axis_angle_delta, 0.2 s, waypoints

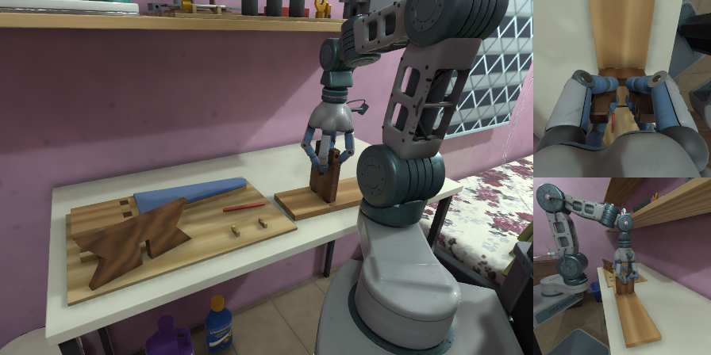R 230 -361 115, 0 2 -100, 6 100 2, 23, tips 0 -21 156, 21 0 157, 0 21 157, -21 0 156. Base. Camera 173 399 447, 24 -86 -45, -96 -29 3

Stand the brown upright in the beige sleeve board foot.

position: 0.0 0.0 -0.7; gripper: 0.8; thumb: 0.0 2.4 -1.4; index: -4.1 0.0 -3.1; middle: 0.0 -4.1 -3.3; ring: 4.0 0.0 -3.1
base: 0.0 0.0 0.0
